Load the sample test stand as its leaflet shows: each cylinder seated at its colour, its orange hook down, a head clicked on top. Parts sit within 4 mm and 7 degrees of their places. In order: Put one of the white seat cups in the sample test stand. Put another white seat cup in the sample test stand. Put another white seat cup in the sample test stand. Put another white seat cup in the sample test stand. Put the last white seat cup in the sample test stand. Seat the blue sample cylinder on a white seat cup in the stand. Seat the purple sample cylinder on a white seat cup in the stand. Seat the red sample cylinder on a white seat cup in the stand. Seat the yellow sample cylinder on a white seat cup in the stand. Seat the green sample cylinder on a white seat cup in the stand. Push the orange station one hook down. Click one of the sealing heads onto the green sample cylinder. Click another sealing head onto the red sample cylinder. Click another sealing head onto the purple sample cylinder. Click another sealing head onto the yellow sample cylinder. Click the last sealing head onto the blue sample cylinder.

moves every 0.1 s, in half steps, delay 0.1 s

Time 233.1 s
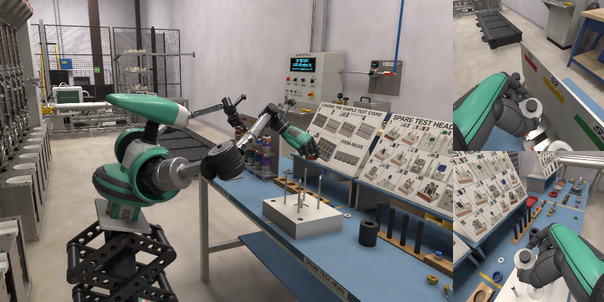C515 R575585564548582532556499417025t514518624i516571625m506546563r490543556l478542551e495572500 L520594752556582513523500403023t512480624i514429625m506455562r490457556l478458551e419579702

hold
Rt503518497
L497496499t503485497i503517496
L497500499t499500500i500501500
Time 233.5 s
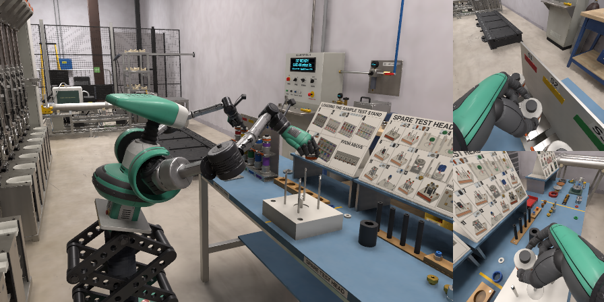C515 R575585564548582532556499417025t515518624i516571625m506546563r490543556l478542551e495572500 L520594752556582513523500403024t512480624i514428625m506455562r490457556l478458551e419579702

L497502499t500501500i500499500
Lt500501500i500498500
Lt500501500i500498500
L500502500t500502500i500498500
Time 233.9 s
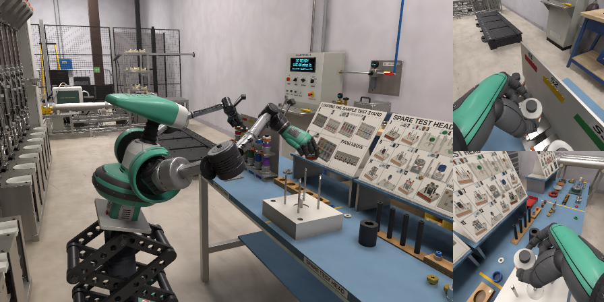C515 R575585564548582532556499417025t515518624i516571625m506546563r490543556l478542551e495572500 L520594752556582513523500403028t511483624i514426626m506455562r490457556l478458551e418579702

L495490498t501507500i500493500m500501504r500502504l500501503
L484468494t503509500i501489500m500502507
L462446484i501491500m500501508r500502507l501502506
L435440473m500500506r500500504l501501503
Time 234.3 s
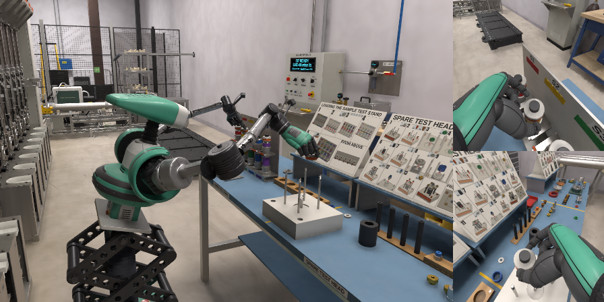C515 R575585564548582532556499417025t515518624i516571625m506546563r490543556l478542551e495572500 L517589751556582514523500403040t514491624i515415626m506457569r490459560l478460554e416578703

L413450463t501501500i500499500m500500505r500500504l500500503e421490521
L399470458l500500502
L407486461r500500502
L426496468r500500502
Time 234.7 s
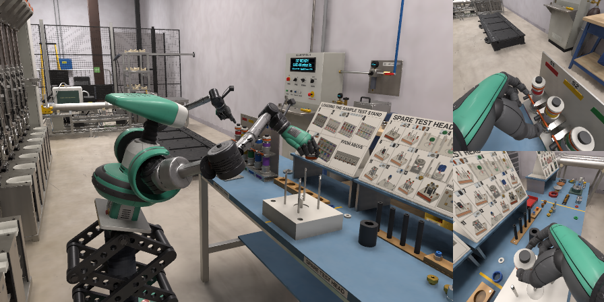C515 R574585564548582532556499417025t515518624i516571625m506546563r490543556l478542551e495572500 L497582742556582514523500403041t515492624i515414626m506457574r490459564l478460558e400578707

L453498480l501500501
Lr500501501
hold
L500500500l500501501
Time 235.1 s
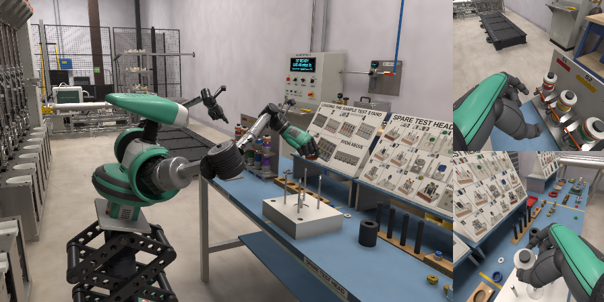C515 R575585564548582532556499417025t515518624i516571625m506546563r490543556l478542551e495572500 L493582741556582513523500403041t515492624i515414626m506457574r490460566l479460559e395580708

hold
hold
B500503500
B500510500
B500518500
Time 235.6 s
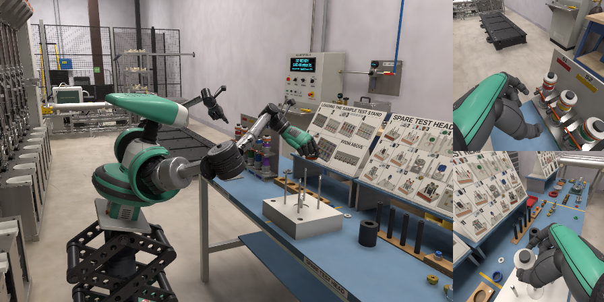C515 R574585564548582532556500417025t515518624i516571625m506546563r490543556l478542551e495572501 L493582741556582513523500403041t515492624i515414626m506457574r490460566l478461560e394580709

B500525499
B500532499
B500539499
B500545499
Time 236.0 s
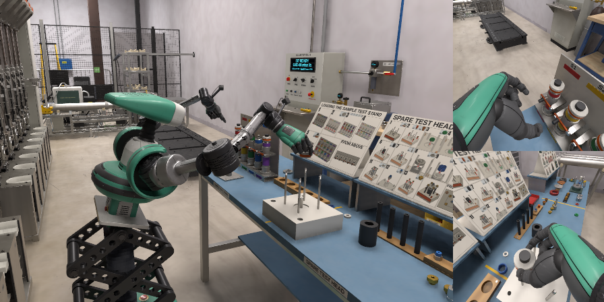C515 R569585576548582532556500417025t515518624i516571625m506546563r490543556l478542551e490572512 L488582752556582513523500403041t515492624i515414626m506457574r490460566l478461560e389580720

Rt503519496i501483496 B500550499
B501556499
B501561499
B500565499
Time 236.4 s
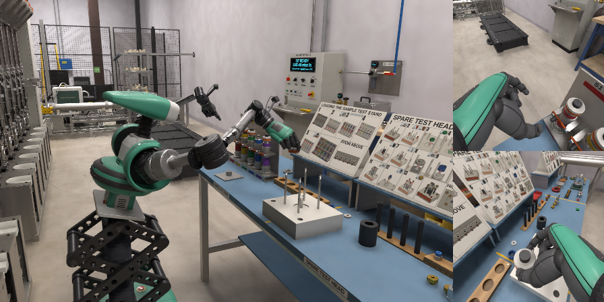C515 R559585598548582532556500417025t517519624i514571625m506546563r490543556l478542551e481572532 L478582775556582513523500403041t515492624i515414626m506457574r490460566l478461560e381580740

B500568499
Rt500518496i503482496 B500570499
B501572499
B500573499
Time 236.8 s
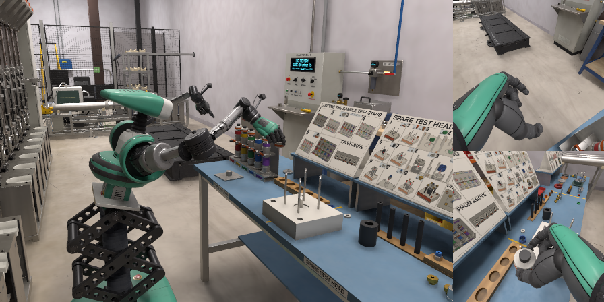C515 R549585620548582532556499417025t516519624i515571625m506546563r490543556l478542551e469572557 L469582798556582513522500403041t515492624i515414626m506457574r490460566l478461560e370580765

B501574498
B500573498
B500571499
B500569499
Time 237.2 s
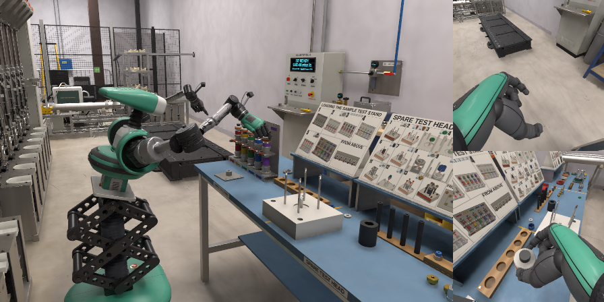C515 R536585650548582531555499417025t516519624i515571625m506546563r490543556l478542551e457572583 L456582827556582512522500402041t515492624i515414626m506457574r490460566l478461560e359580792

B501566499
B501562499
B500557499
Rt499518496 B500552499
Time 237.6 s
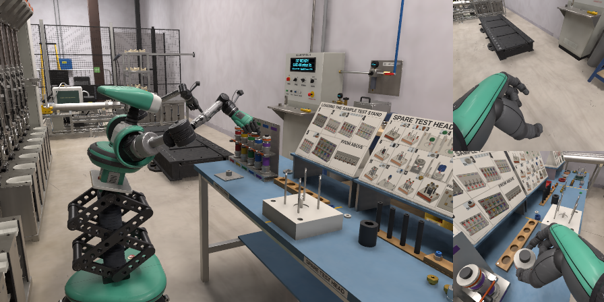C515 R528585670548582531555499417025t516519624i515571625m506546563r490543556l478542551e448572606 L448582847556582512522500402041t515492624i515414626m506457574r490460566l478461560e350580815

B500546499
B500540499
B500534499
B500527500
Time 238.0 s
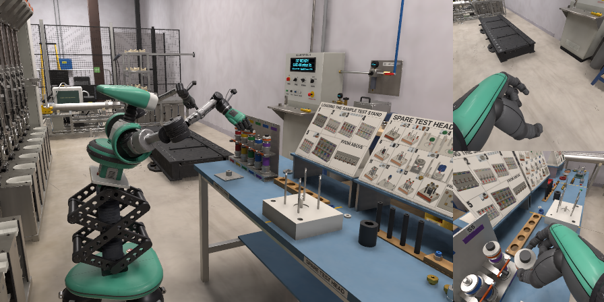C515 R521585684549582531555499416025t514519624i515572626m506546563r490543556l478542551e441572621 L442582862556582512521500402041t515492624i515414626m506457574r490460566l478461560e344580831

B500519500
L500498496 B500512500
hold
Rt502517496
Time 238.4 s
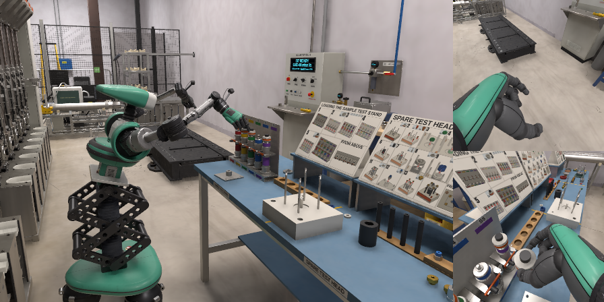C515 R519585689549582531555499416025t514519624i515572626m506546563r490543556l478542551e438572627 L440582867556582512521500402041t515492624i515414626m506457574r490460566l478461560e341580836

hold
hold
hold
R501498517
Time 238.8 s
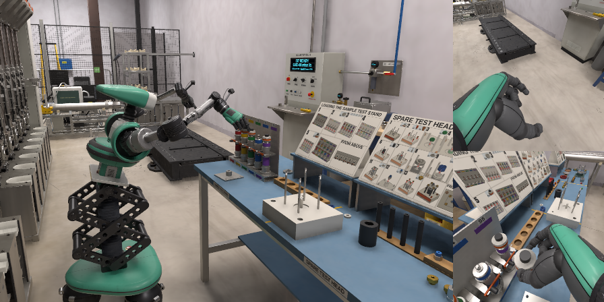C515 R519585689548582531555499416025t514519624i515571626m506546563r490543556l478542551e438572627 L440582867556582512521500402041t515492624i515414626m506457574r490460566l478461560e341580836

R506498532
R508496551500498500500
R509496558
R507496554500498500500
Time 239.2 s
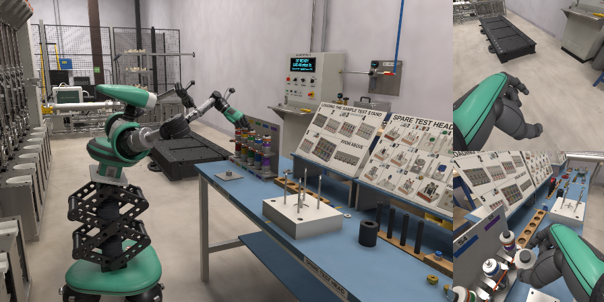C515 R520584698548582532555500417025t514519624i515571626m506546563r490543556l478542551e441570634 L440582867556582512521500402041t515492624i515414626m506457574r490460566l478461560e341580836

R507496539
R503496521
R501498506
hold
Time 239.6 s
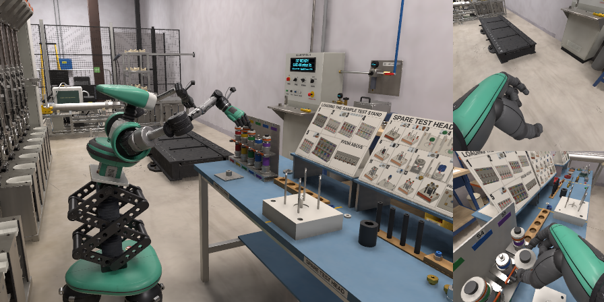C515 R521584703548582532556500417025t514519624i515571626m506546563r490543556l478542551e443568638 L440582867556582512521500402041t515492624i515414626m506457574r490460566l478461560e341580836

Rt502518497
hold
R509502505t504526494i504474492
R526508512t504530492i504471490
R548516522t503531491i504469489
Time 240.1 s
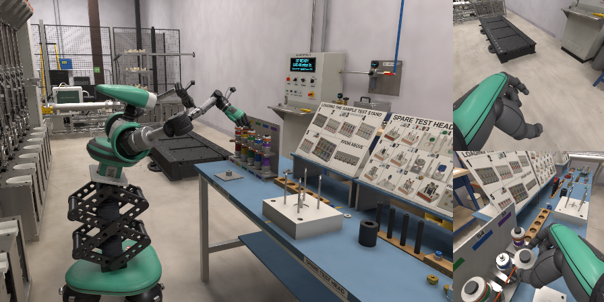C515 R523585704548582532556500417024t515519624i515571626m506546563r490543556l478542551e444569640 L440582867556582512521500402041t515492624i515414626m506457574r490460566l478461560e341580836

R567522531
R569526530
R556528525
R534528515
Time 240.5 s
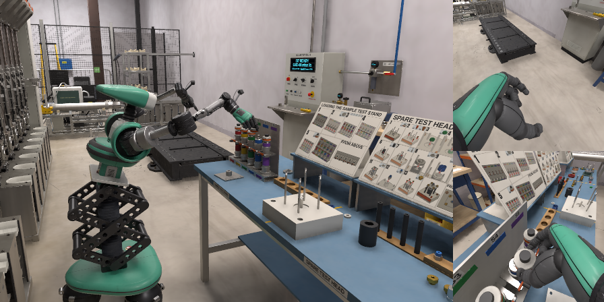C515 R536590710547582532556500417024t515519624i514571625m506546563r490543556l478542551e447571650 L440582867556582512521500402041t515492624i515414626m506457574r490460566l478461560e341580836

R514524507
R503522501
R497522499
R497526499
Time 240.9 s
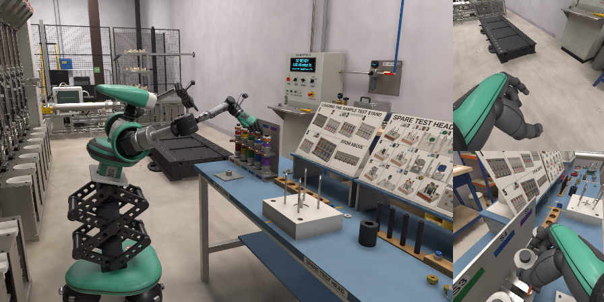C515 R538594711548582532556499417024t516519624i514571625m506546563r490543556l478542551e448572651 L440582867556582512521500402041t515492624i515414626m506457574r490460566l478461560e341580836

R500528500
R502528499t499531491
hold
R503512501
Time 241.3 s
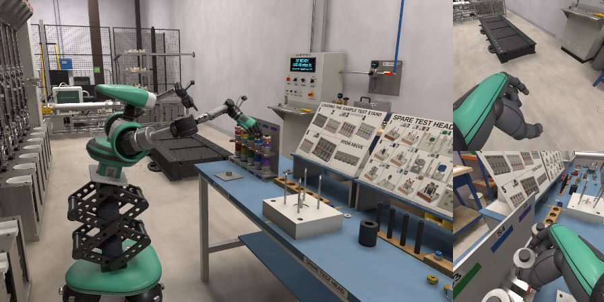C515 R537596711549581532556499417024t518519624i514571625m506546563r490543556l478542551e448573650 L440582867556582512521500402041t515492624i515414626m506457574r490460566l478461560e341580836

R503504501
R503498501
R502490499t497531491
R500488500
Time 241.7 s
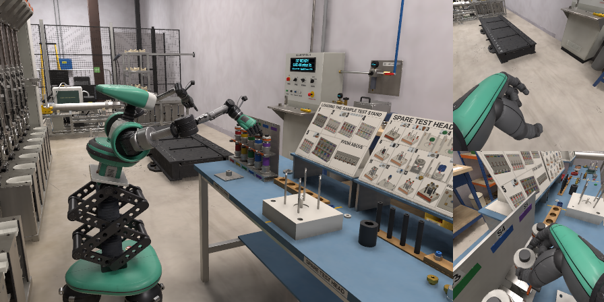C515 R538596711548582532556499417024t517519624i514571625m506546563r490543556l478542551e448573651 L440582867556582512521500402041t515492624i515414626m506457574r490460566l478461560e341580836

hold
R497492499
hold
Rt505531491
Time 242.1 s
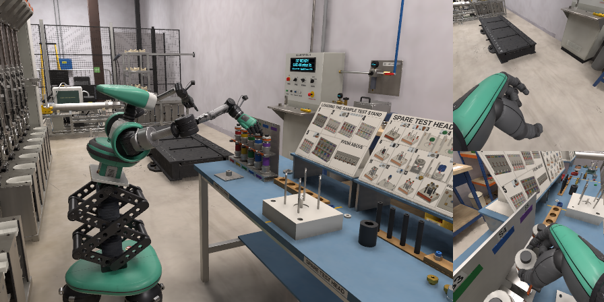C515 R538595711548582532556500417024t511519624i514571625m506546563r490543556l478542551e448573651 L440582867556582512521500402041t515492624i515414626m506457574r490460566l478461560e341580836

hold
Rt504524494i504476493
R497500499t501508499i502492499
R497504499t499500500i500501500
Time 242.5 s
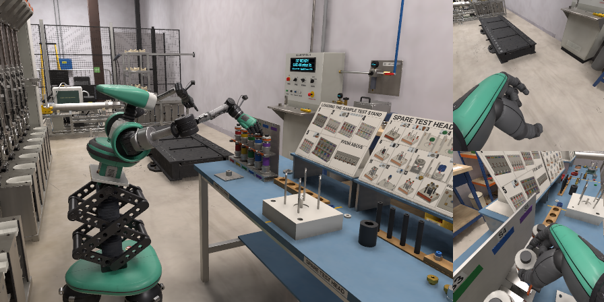C515 R538595711548582532556500417025t512519624i515571626m506546563r490543556l478542551e448573651 L440582867556582512521500402041t515492624i515414626m506457574r490460566l478461560e341580836

Rt500499500i500501500
R500502500t500499500i500501500
Rt500498500i500501500
R497498499t500495500i500505500m500499502r500499501l500499501
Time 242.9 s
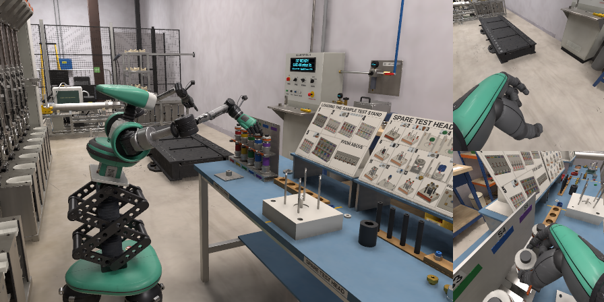C515 R538596711548582532556499417028t511517624i515574626m506546563r490543556l478542551e448573651 L440582867556582512521500402041t515492624i515414626m506457574r490460566l478461560e341580836

R489478494t502491499i500512499m500499505r500500503
R475456489t503492500m500500506r500499504l500499504
R450442477m500500506
R425446466t502499500m500500505r500497504l501499506e475472445
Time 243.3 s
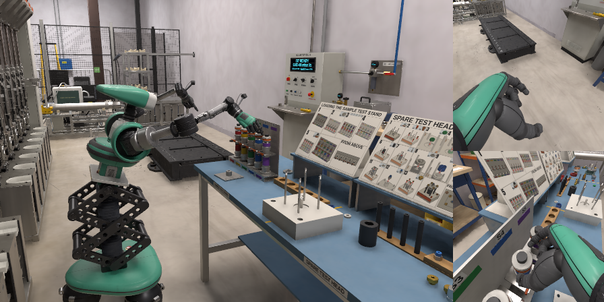C515 R533589709548582532556499417042t514508624i515585625m506545569r490542560l478540554e447570648 L440582867556582512521500402041t515492624i515414626m506457574r490460566l478461560e341580836

R410460458t501500500m500499505r500498504l501500503
R406478458l500500503
R420492464r500500502l500500502
R440498475r500500502
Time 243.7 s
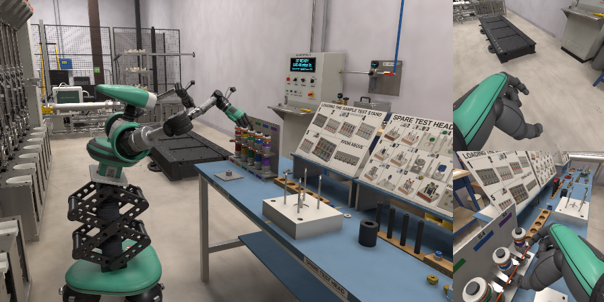C515 R517583702549581532556499417042t515508624i515586625m506544574r490540564l478540558e441568634 L440582867556582512521500402041t515492624i515414626m506457574r490460566l478461560e341580836

R467502486r500500502
hold
Rl501499501
hold
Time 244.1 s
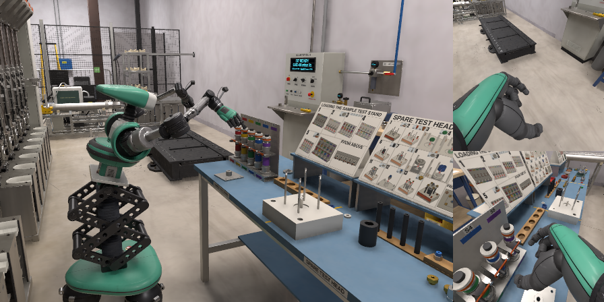C515 R511583699548582532556499417042t515508624i515586625m506544574r490540566l478540559e440569631 L440582867556582512521500402041t515492624i515414626m506457574r490460566l478461560e341580836

hold
hold
hold
hold
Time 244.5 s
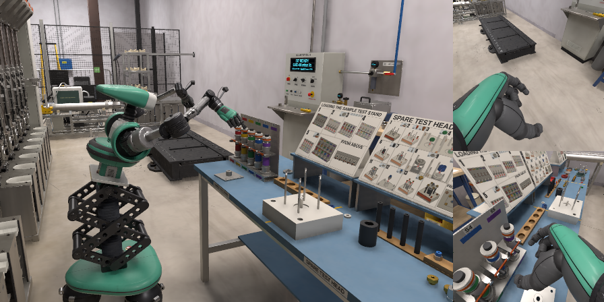C515 R511583699548582532556500417042t515508624i515586625m506544574r490540566l479539560e440569631 L440582867556582512521500402041t515492624i515414626m506457574r490460566l478461560e341580836

hold
hold
hold
hold
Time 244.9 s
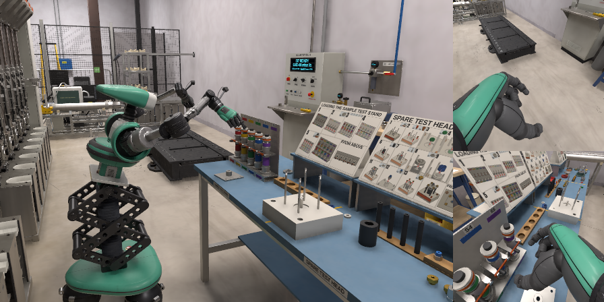C515 R511583699548582532556500417042t515508624i515586625m506544574r490540566l479539560e440569631 L440582867556582512521500402041t515492624i515414626m506457574r490460566l478461560e341580836

done
